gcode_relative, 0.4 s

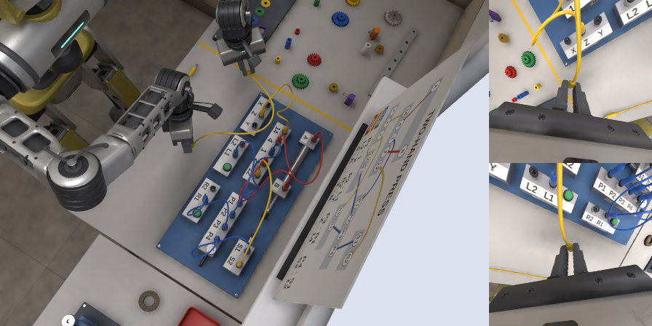R 395 -15 112, 25 -18 -95, 56 -77 29, 11. L 414 250 114, 27 6 -96, -67 -70 -23, 11. Base. Camera 649 -335 1163, -10 32 -94, 86 50 8

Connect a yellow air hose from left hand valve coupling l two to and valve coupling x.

T1 G91 G1 X24.2 Y38.7 Z4.1 A10.6 B-8.5 C-10.0 S0.0
T2 G91 G1 X25.9 Y-5.8 Z-0.7 A-12.0 B-7.0 C8.7 S0.0
